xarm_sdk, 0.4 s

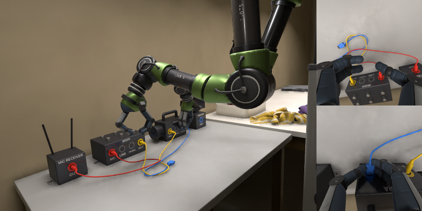R 539 -97 58, 11 8 -99, -13 99 6, 10, tips 0 -13 143, 12 12 146, -12 16 146. L 401 331 151, 0 0 -100, 34 94 0, 24, tips 0 21 130, 12 -20 130, -12 -20 131. Base. Camera -210 769 385, 73 -66 -18, -68 -73 -7
right.set_servo_cartesian([538.7, -96.7, 57.6, 176.3, 6.9, -172.8])
right.set_gripper_position(66)
right.move_thumb(0.0, -13.0, 142.9)
right.move_index(11.5, 12.0, 145.8)
right.move_middle(-11.5, 15.9, 146.5)
left.set_servo_cartesian([401.3, 331.1, 151.3, -179.9, -0.1, 160.2])
left.set_gripper_position(162)
left.move_thumb(0.0, 21.2, 129.8)
left.move_index(11.5, -20.0, 130.4)
left.move_middle(-11.5, -19.8, 131.1)
base.move(0.0, 0.0, 0.0)

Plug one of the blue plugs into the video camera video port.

right.set_servo_cartesian([538.7, -96.2, 57.8, 176.4, 7.2, -172.8])
right.set_gripper_position(47)
right.move_thumb(0.0, -18.0, 144.0)
right.move_index(11.5, 17.0, 145.8)
right.move_middle(-11.5, 18.0, 145.5)
left.set_servo_cartesian([400.9, 331.2, 151.5, -179.9, 0.0, 160.2])
left.set_gripper_position(163)
left.move_thumb(0.0, 21.3, 129.7)
left.move_index(11.5, -19.3, 130.3)
left.move_middle(-11.5, -19.9, 131.0)
base.move(-0.6, 0.0, 0.0)
